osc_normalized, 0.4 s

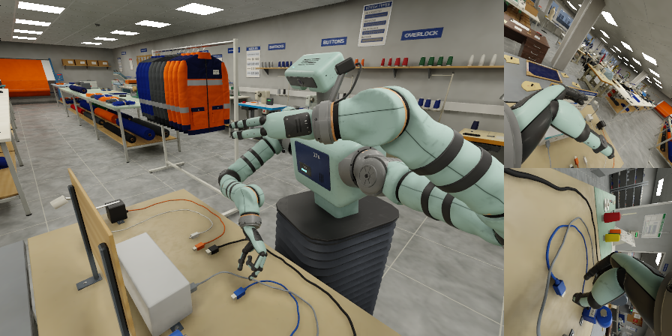R 439 167 68, 57 19 -80, -31 95 0, 18, tips 13 18 105, 13 61 106, 6 36 62. L 443 229 482, 5 -99 -16, -99 -8 15, 81, tips 13 10 103, 18 -89 104, 3 -89 105. Base. Camera 640 636 565, -38 -85 -36, -91 41 1

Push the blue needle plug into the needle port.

[0.035, 0.018, -0.064, 0.002, 0.005, 0.000, 0.54, 0.000, 0.000, 0.000, 0.000, 0.000, 0.000, 0.000, 0.000, 0.000, 0.000, 0.000, 0.000, 0.000, 0.000, 0.000, -1.00, 0.000, 0.000, 0.000, 0.000, 0.000, 0.000, 0.000, 0.000, 0.000, 0.000, 0.000, 0.000]
